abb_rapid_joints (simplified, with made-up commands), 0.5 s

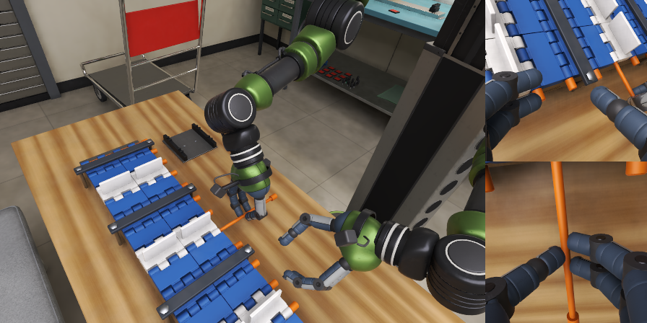R joints -24 25 56 41 -78 91, 538 59 55, -1 0 -100, 27 -96 0, 1, tips 0 -9 145, 12 9 146, -12 9 146. L joints 25 -4 87 74 -91 34, 533 221 126, 69 -38 -62, -23 -92 31, 40, tips 0 29 146, 12 -28 146, -12 -28 147. Torso joints 813. Base. Camera 742 414 581, -34 -65 -68, -91 40 7
T_ROB_R: MoveAbsJ [-24.0,24.7,56.3,40.5,-78.1,91.0], v10, fine, tool0;
T_ROB_R: g_MoveTo 1.0;
T_ROB_R: Set_thumb [0.0,-9.2,144.6];
T_ROB_R: Set_index [11.5,8.9,146.2];
T_ROB_R: Set_middle [-11.5,8.9,146.3];
T_ROB_L: MoveAbsJ [25.4,-3.8,87.4,73.8,-90.5,34.4], v10, fine, tool0;
T_ROB_L: g_MoveTo 40.2;
T_ROB_L: Set_thumb [0.0,29.5,145.8];
T_ROB_L: Set_index [11.5,-27.9,146.4];
T_ROB_L: Set_middle [-11.5,-27.9,146.6];
Set_torso [813.3];
Set_base [0.0,0.0,0.0];

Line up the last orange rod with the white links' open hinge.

T_ROB_R: MoveAbsJ [-23.7,27.9,51.4,40.8,-76.6,89.4], v40, fine, tool0;
T_ROB_R: g_MoveTo 0.2;
T_ROB_R: Set_thumb [0.0,8.4,135.7];
T_ROB_R: Set_index [11.5,-6.1,139.2];
T_ROB_R: Set_middle [-11.5,-6.1,139.4];
T_ROB_L: MoveAbsJ [25.4,-3.6,87.2,73.8,-90.5,34.4], v10, fine, tool0;
T_ROB_L: Set_thumb [0.0,29.4,145.9];
T_ROB_L: Set_index [11.5,-27.4,146.2];
T_ROB_L: Set_middle [-11.5,-28.0,146.6];
Set_base [0.1,0.0,0.0];
